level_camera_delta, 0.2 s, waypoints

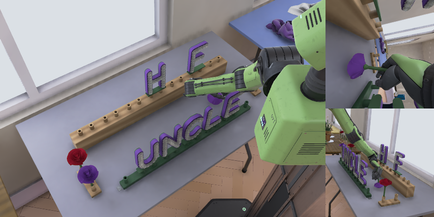R 312 1205 1028, 69 70 -18, 43 -20 88, 4, tips 15 38 124, 21 58 125, 4 57 125, -13 58 122. Base. Camera 2055, 1 79 62, 100 -1 0

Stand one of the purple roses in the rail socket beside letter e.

R496500503500500501523t500487501i500510500m500511500r500509499
